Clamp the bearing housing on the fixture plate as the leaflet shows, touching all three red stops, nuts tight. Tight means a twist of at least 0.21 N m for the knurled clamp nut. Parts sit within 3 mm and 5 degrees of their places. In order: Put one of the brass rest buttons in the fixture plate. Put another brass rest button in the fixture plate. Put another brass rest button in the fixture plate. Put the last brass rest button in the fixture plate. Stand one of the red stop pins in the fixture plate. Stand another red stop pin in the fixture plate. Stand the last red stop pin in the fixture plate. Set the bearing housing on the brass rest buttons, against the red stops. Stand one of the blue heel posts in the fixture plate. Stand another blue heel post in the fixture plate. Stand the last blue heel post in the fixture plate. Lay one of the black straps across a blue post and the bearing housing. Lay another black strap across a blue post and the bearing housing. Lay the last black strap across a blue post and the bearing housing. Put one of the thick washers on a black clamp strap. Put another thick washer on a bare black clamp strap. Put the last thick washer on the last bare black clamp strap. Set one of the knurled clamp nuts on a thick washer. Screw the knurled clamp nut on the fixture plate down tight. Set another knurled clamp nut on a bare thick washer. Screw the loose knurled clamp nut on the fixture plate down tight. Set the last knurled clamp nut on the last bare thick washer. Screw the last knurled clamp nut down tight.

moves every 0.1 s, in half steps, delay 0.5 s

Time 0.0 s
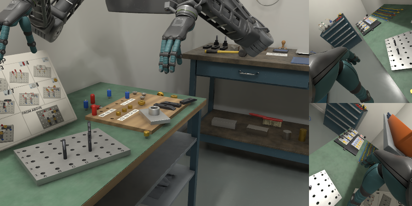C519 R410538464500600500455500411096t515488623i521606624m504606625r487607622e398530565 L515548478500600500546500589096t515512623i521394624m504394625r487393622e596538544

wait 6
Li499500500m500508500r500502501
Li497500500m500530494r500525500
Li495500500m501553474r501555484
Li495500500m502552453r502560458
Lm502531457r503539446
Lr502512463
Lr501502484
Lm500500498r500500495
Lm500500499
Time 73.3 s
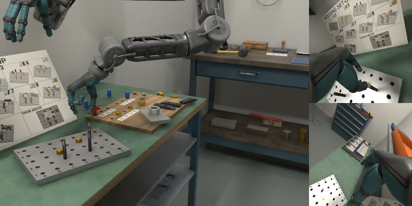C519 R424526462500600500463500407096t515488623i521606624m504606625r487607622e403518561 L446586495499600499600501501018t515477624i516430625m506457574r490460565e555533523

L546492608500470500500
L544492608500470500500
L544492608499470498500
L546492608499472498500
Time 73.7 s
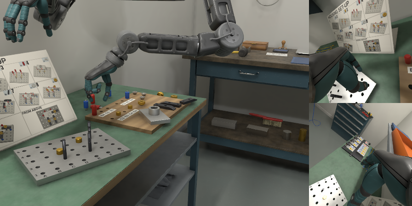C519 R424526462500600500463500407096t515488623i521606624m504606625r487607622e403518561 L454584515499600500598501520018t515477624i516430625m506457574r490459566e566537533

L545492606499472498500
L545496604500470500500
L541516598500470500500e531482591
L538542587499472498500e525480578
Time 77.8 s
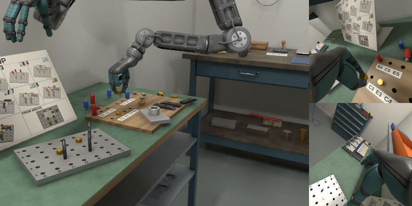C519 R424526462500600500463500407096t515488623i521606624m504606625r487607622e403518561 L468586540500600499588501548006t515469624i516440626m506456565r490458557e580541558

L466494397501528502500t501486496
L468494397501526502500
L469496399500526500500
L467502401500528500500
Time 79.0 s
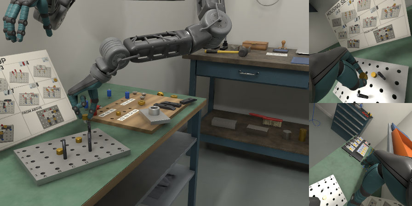C519 R424526462500600500463500407096t515488623i521606624m504606625r487607622e403518561 L447590478500600500599500488006t515469624i516440625m506455563r490457555e548526515

L500500500t500494498i501506498
Lm500500501r500500501
Lr500500502
L498502499m500500502
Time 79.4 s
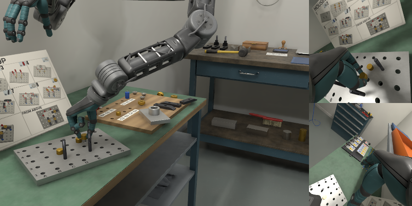C519 R424526462500600500463500407096t515488623i521606624m504606625r487607622e403518561 L446604476500600500598500479006t515469624i516440625m506455563r490457555e538527517

L498506499501500502500
L498508499
L500510500
L500510500
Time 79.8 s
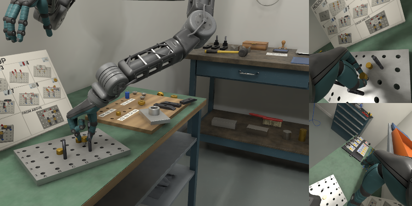C519 R424526462500600500463500407096t515488623i521606624m504606625r487607622e403518561 L446605476500600500598500479007t515470624i516439625m506455563r490457556e538527517

L499510498
L502510499
L500508500
L500510500
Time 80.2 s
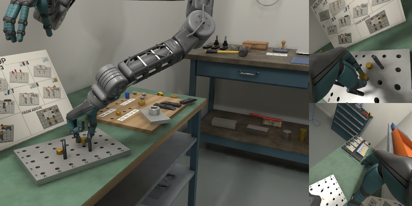C519 R423526462500600500463500407096t515488623i521606624m504606625r487607622e403518561 L446606476499600500598501479007t515469624i516439625m506455565r490457557e537527517

L500508500
L500504500
hold
Lt501492498i501507498
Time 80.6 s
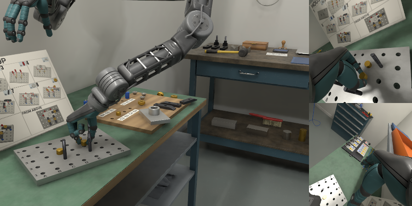C519 R424526462500600500463500407096t515488623i521606624m504606625r487607622e403518561 L446608475499600500598501479007t515469624i516439625m506455565r490457557e536528518

Lt501491498i501509498m500500499
Lt501493498i501507498
Lt500498499i500502499m500500499
L502500499t500501500i500499500m500500501
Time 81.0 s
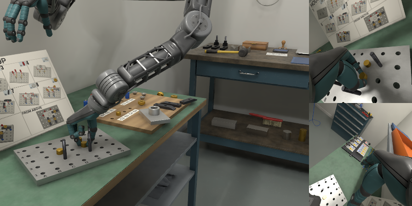C519 R424526462500600500463500407096t515488623i521606624m504606625r487607622e403518561 L446610475499600500598501479007t515470624i516439625m506455565r490457557e535528518

L502498499t500503500i500497500
L500498500t500505500i500495500
hold
L498494501t500502500i500495500m500500501r500501501
L501482502m500500502r500502504
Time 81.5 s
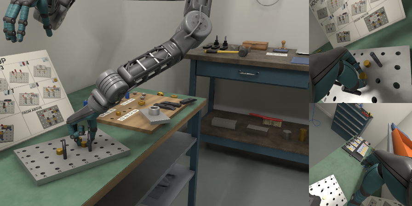C519 R424526462500600500463500407096t515488623i521606624m504606625r487607622e403518561 L446610475499600500598501479007t515470624i516439625m506455564r490457557e535528518

L501466504m500502505r500502506
L505442517502490499500m500501506r500501506
L508424535502478499500t500502500i500498500m500501506r500501504
L518428561500470500500m500500504r500500503
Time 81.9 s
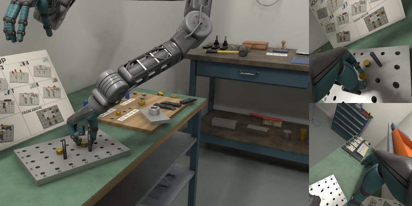C519 R424526462500600500463500407096t515488623i521606624m504606625r487607622e403518561 L446609475499600500598501479014t515474624i516435625m506455565r490457557e535528518

L522440583500464500500i499498500
L524458597502462499500r500500501
L526472603502462499500m500499501
L527482607502462499500
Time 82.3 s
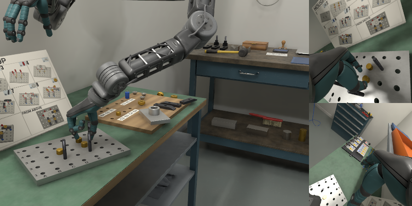C519 R423526462500600500463500407096t515488623i521606624m504606625r487607622e403518561 L446602477499600500598501482015t515475624i516431625m506457570r490459563e541528517

L527486609500462500500
L527490607500462500500
L527492607500462500500
L529492606500462500500e526526588
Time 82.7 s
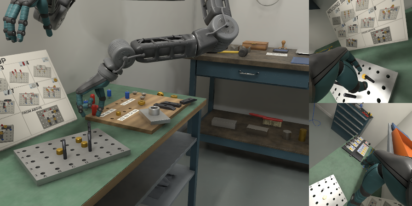C519 R424526462500600500463500407096t515488623i521606624m504606625r487607622e403518561 L452589495500600500600500510018t515476624i515429625m507457573r490460566e563533525

L529496606499462498500e520522592
L530510604499462498500e516520599
L526528599499462498500e513514602
L521554579499466498500
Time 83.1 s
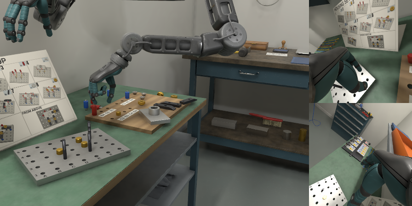C519 R424526462500600500463500407096t515488623i521606624m504606625r487607622e403518561 L457586514500600500594500534019t515477624i515429625m507456574r490460566e570538537

L516570554499472498500
L508564529498484501500
L505546511498494501500
L502526501
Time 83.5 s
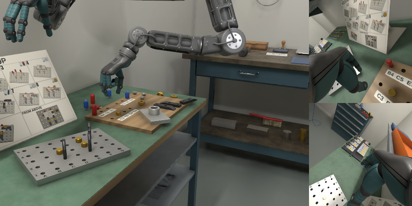C519 R424526462500600500463500407096t515488623i521606624m504606625r487607622e403518561 L464585536500600500581500559019t515477624i515429625m507456574r490460566e575543557

hold
hold
hold
L498510494
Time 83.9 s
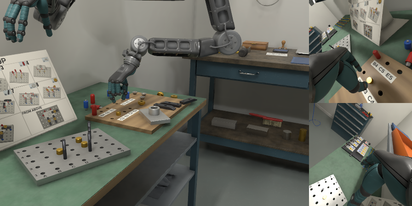C519 R423526462500600500463500407096t515488623i521606624m504606625r487607622e403518561 L467597549500600500567500574019t515477624i515429625m507456574r490460566e575544572

L495522491
L495532491
L496538495t500497501i500505500
L499532496
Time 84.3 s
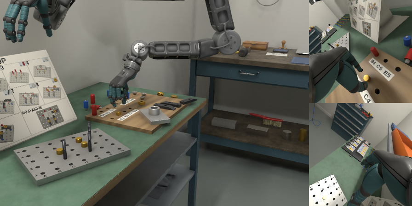C519 R424526462500600500463500407096t515488623i521606624m504606625r487607622e403518561 L467601549500600500567500574019t515477624i515429625m507456574r490460566e575544573

L499522498t500496500i500505500
L500512500t500495500i500505500
Lt500495500i501505500
Lt500496500i501506500
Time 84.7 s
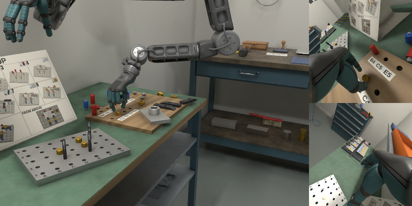C519 R423526462500600500463500407096t515488623i521606624m504606625r487607622e403518562 L466606547500600500567500574019t515477624i515429625m507456574r490460566e574544572

L501502502500500500500t500495500i501506500
Lt500500499i501506500
Lt500495499i500505499
L501500502t501490497i501509497m500500497r500500498
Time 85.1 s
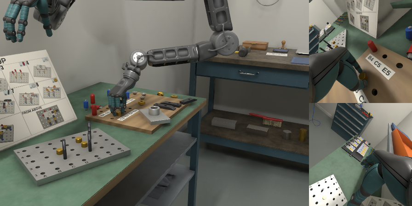C519 R424526462500600500463500407096t515488623i521606624m504606625r487607622e403518561 L466610547500600500567500574011t515472624i515435626m507456574r490460566e573545572

L499486498t501484495i502514494r500500497
L495468489m500500497e500500485
L481460464500506500500t501484495i502515495m500500497r500500497e490504465
L465464437500512500500m500500497r500500497e476506447
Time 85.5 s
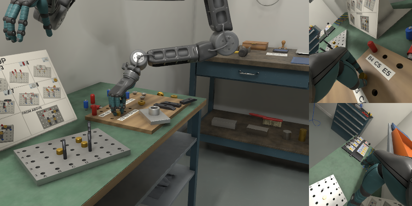C519 R424526462500600500463500407096t515488623i521606624m504606625r487607622e403518561 L466610547500600500567501574008t515470625i516438626m507456574r490460566e573545573

L455476415500516500500m500500497e464506433
L449486409500518500500m500500497r500500497e457502425
L449492404500518500500e455496424
L449494404500518500500m500500497r500499497e453492424
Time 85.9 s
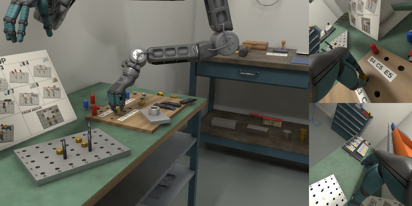C519 R424526462500600500463500407096t515488623i521606624m504606625r487607622e403518561 L465606546500600500567500574006t515469624i515439625m507456571r490460563e573545572

L449494404501518502500e451488425
L449494404501518502500t502485496m500500497r500499498e449482425
L449492404500518500500
L450492406500518500500
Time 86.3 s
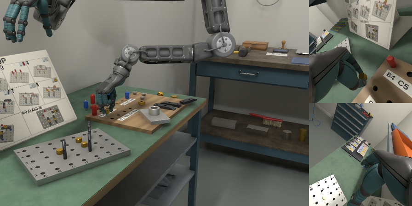C519 R424526462500600500463500407096t515488623i521606624m504606625r487607622e403518561 L456602529500600500576500565006t515469624i515439626m507456567r490460560e566546559

L450494406500518500500m500499499r500499499
L450494406501518502500
L450494406501518502500
L451496408500516500500
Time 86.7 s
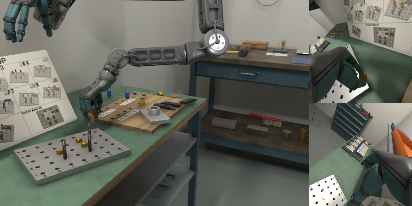C519 R424526462500600500463500407096t515488623i521606624m504606625r487607622e403518561 L444600506500600500585500553006t515469624i515439626m507456564r490458557e553542539

L455504415500516500500
L460516428500514500500
L478526454500508500500
L492530479
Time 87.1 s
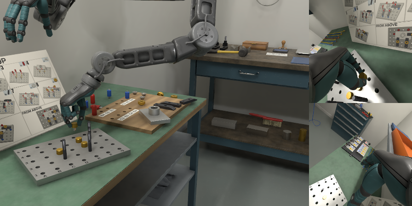C519 R424526462500600500463500407096t515488623i521606624m504606625r487607622e403518561 L434600489500600500591500542006t515468624i515439626m507455563r490458556e543537529

L501524496
hold
hold
hold
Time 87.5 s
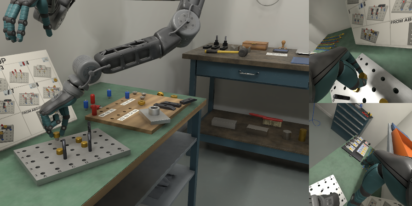C519 R423526462500600500463500407096t515488623i521606624m504606625r487607622e403518561 L424602472500600500595500531006t515468624i515439626m507455563r490457556e523525520

hold
L500500500
L499502498501502502500
L499504498499502502500
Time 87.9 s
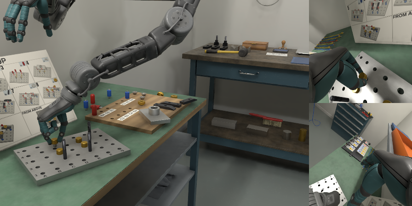C519 R424526462500600500463500407096t515488623i521606624m504606625r487607622e403518561 L424605472500600500595500532006t515468624i515439626m507455563r490457556e520525521

L501506498499502502500
L500508500
L500510500
L498510501
L502510499
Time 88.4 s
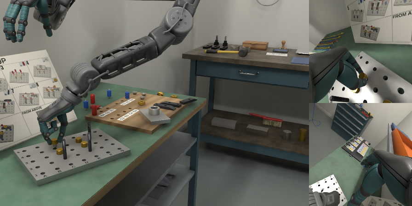C519 R424526462500600500463500407096t515488623i521606624m504606625r487607622e403518561 L424605471499600500595501531006t515468624i515439626m507455563r490457556e520525521

L502510499
L502510499
L500510500
L500508500e494494495
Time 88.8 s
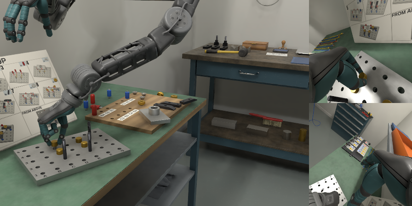C519 R423526462500600500463500407096t515488623i521606624m504606625r487607622e403518561 L424607472499600500595501530006t515468624i515439626m507455563r490457556e519525521

hold
hold
L501500502
hold
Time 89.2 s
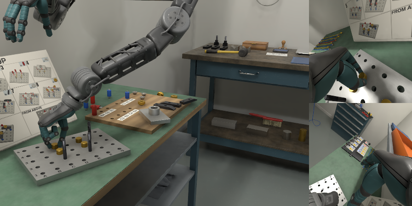C519 R423526462500600500463500407096t515488623i521606624m504606625r487607622e403518561 L424609471499600500595501530006t515468624i515439626m507455563r490457556e518525522

L500500500
hold
hold
hold
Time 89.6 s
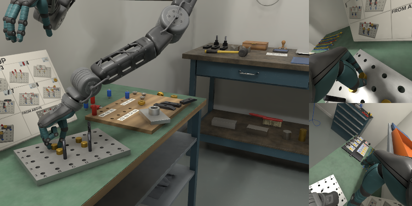C519 R423526462500600500463500407096t515488623i521606624m504606625r487607622e403518561 L424609471499600500595501530006t515468624i515439626m507455563r490457556e517524521

L500498500t502491497i502509497
L502496499t500498500i500502500
Lt500502500i500498500
L500498500t499504500i499496500
L500498500t500507499i500492499m500500502r500501502
L500496500m500499504r500501505
L502486506t500503500i500496500m500501505r500502506
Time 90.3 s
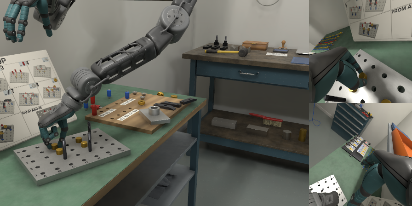C519 R424526462500600500463500407096t515488623i521606624m504606625r487607622e403518561 L424609471499600500595501530007t515469624i516439626m507455563r490457556e517524521

L503474518500496500500m499500506r500502506
L511470545500486500500m499501505r500501505
L517472574502478499500t500501500i500499500m500500503r500500504
L522478598502474499500m500500502
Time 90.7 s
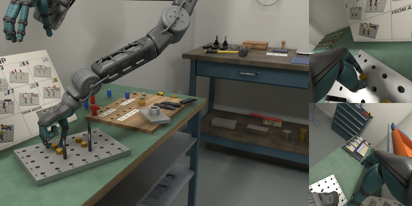C519 R424526462500600500463500407096t515488623i521606624m504606625r487607622e403518561 L424609471499600500595501530015t515474624i515433625m507455564r490458557e518524521

L522480604500470500500m500500502
L522482606500468500500
L520482607500468500500
L522482606500470500500m500501501
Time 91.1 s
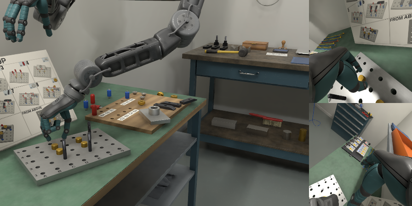C519 R424526462500600500463500407096t515488623i521606624m504606625r487607622e403518561 L427603480499600500592501538018t515476624i515430626m506455571r490460565e530530522

L522482606499470498500
L523482608499470498500m500501501
L523482608499470498500m500500501
L523484608500470500500
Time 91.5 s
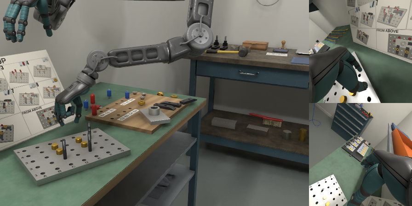C519 R424526462500600500463500407096t515488623i521606624m504606625r487607622e403518561 L432599502499600500581501558020t515477624i515429626m506456573r490460566e541540535

L522484606500470500500
L521486600499472498500e502510570
L519488588499474498500e499504561
L513504561499482498500e500502542
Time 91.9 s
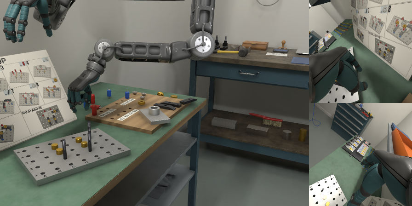C519 R423526462500600500463500407096t515488623i521606624m504606625r487607622e403518561 L437594524499600500566501575019t515477624i515429626m506457574r490460566e546547551

L508518535499490498500
L504516513
L501506504
hold
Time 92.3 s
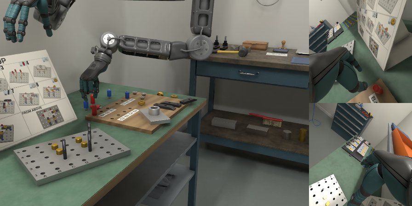C519 R424526462500600500463500407096t515488623i521606624m504606625r487607622e403518561 L441591542499600500551501586019t515477624i515429626m506456574r490460566e547549564

hold
hold
hold
L498514494
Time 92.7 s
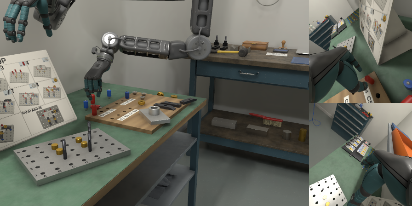C519 R424526462500600500463500407096t515488623i521606624m504606625r487607622e403518561 L443594549500600499545501589019t515477624i515429626m506456574r490460566e547549570

L497528490502500501500
L497542490
L500548494t501495500i500506500
L499542498
L500528500t500496500i500506500
L500514500t500496500i500506500
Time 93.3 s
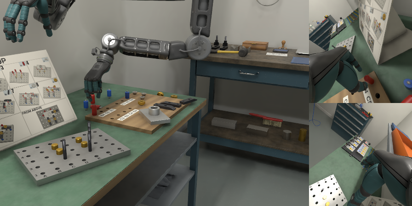C519 R424526462500600500463500407096t515488623i521606624m504606625r487607622e403518561 L443596548500600500545500589019t515477624i515429626m506456574r490460566e546549570

Li500506500
Lt500496500i501507500
Lt500499500i500502499
Lt500495499i501507498m500500499
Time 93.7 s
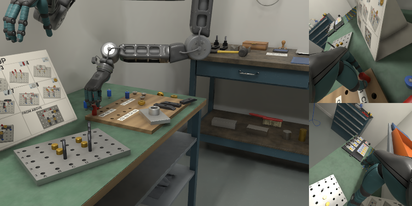C519 R424526462500600500463500407096t515488623i521606624m504606625r487607622e403518561 L442605547500600501545500589012t515472624i515435626m506456574r490460566e546549570

Lt501490497i502511496m500500497r500500497
Lt501485496i502515495
Lm500500497r500500497
Lt501486496i502515495m500500497r500500497
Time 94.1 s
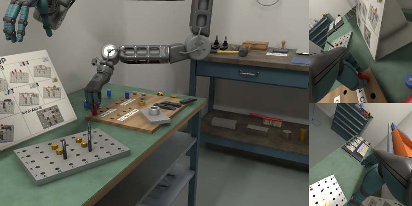C519 R424526462500600500463500407096t515488623i521606624m504606625r487607622e403518561 L442605547499600500545500589008t515471625i516439626m506456574r490460566e546549570

L501500502m500500497
Lm500500497r500500497
hold
Lm500500497r500499497
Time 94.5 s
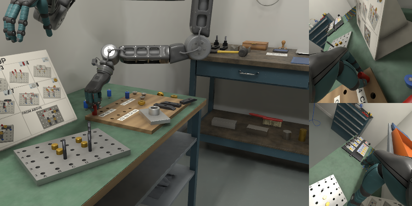C519 R424526462500600500463500407096t515488623i521606624m504606625r487607622e403518561 L442605547499600501545500589006t515470624i515440626m506456572r490460563e546549570

hold
L499494496
L497478490m500500497r500499498
L494470466
L490474436e493498462
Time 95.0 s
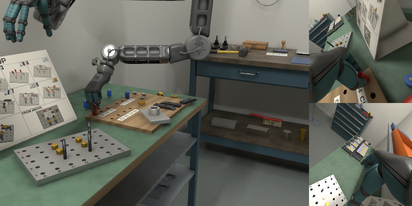C519 R424526462500600500463500407096t515488623i521606624m504606625r487607622e403518561 L442605547499600500545500589006t515469624i515440626m507456568r490460560e546549570

L488484408
L485490396
L484492394
L484492394
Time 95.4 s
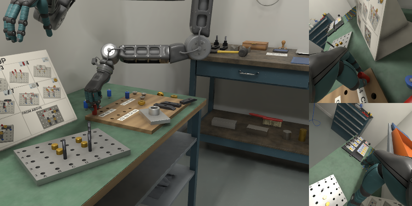C519 R424526462500600500463500407096t515488623i521606624m504606625r487607622e403518561 L442604547500600501545500589006t515469624i516440626m507456565r490458557e546549570

L486492394
L486492394e475482443
L485492398e473480443
L487494404e473480450
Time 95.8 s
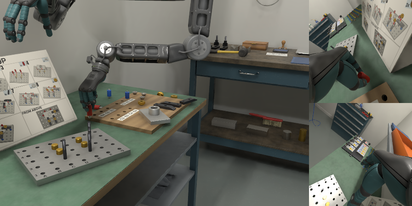C519 R424526462500600500463500407096t515488623i521606624m504606625r487607622e403518561 L440600530500600500545500589006t515470624i516440626m507456564r490458556e543548561

L489502426
L493514454
L498520480
hold
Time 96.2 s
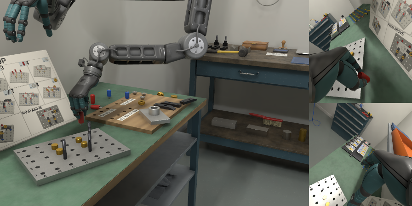C519 R424526462500600500463500407096t515488623i521606624m504606625r487607622e403518562 L436599505500600501546500589006t515470624i516440626m507456563r490458556e536544547

L500502500
hold
hold
L502500499
